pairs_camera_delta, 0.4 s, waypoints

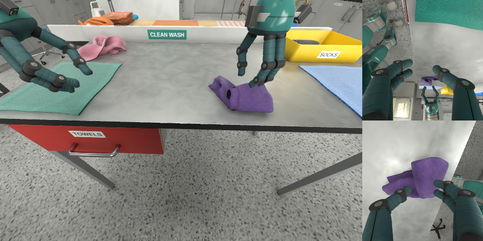R 174 -116 321, 3 73 68, 25 65 -72, 45, tips 0 -31 146, 12 30 147, -12 31 147. L -222 -95 266, 58 56 59, 4 -74 67, 41, tips 0 29 146, 12 -28 147, -12 -28 147. Base. Head -10 48. Camera 1037, 0 -67 -74

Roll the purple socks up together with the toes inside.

R: position x=+5 y=+30 z=-19 rotation rx=+10.7 ry=+6.3 rz=+8.8 grip=+2 thumb thumb_x=+0 thumb_y=+0 thumb_z=+0 index index_x=+0 index_y=+0 index_z=+0 middle middle_x=+0 middle_y=+1 middle_z=+0 | L: position x=+0 y=+0 z=+0 grip=+1 thumb thumb_x=+0 thumb_y=-1 thumb_z=+0 index index_x=+0 index_y=+0 index_z=+0 middle middle_x=+0 middle_y=-1 middle_z=-1
